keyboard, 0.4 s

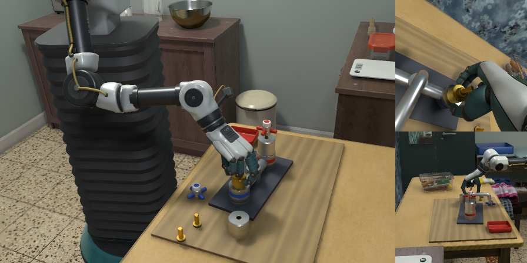R 61 590 798, 0 100 1, 77 0 -63, 42, tips 15 18 124, 24 75 125, 6 75 125, -10 40 66, -22 39 59. Base. Camera 682, -3 50 87, 100 7 0

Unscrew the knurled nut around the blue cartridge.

> e42 x1
